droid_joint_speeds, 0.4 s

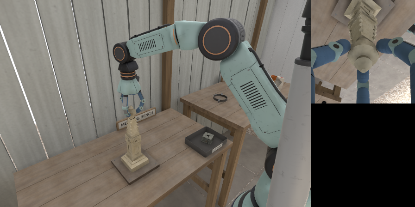R joints -18 27 75 -2 72 -168, 526 171 321, -1 0 -100, -99 -11 1, 40, tips 0 -27 147, 24 14 146, -25 14 146. Torso joints 287. Base. Camera -88 518 720, 70 -55 -46, -62 -79 0

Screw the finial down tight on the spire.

[0.00, 0.00, 0.00, 0.00, 0.00, 0.09, 0.87, 0.000, 0.061, -0.029, -0.072, -0.042, -0.042, 0.069, -0.040, -0.040, 0.000, 0.000, 0.000, 0.000]
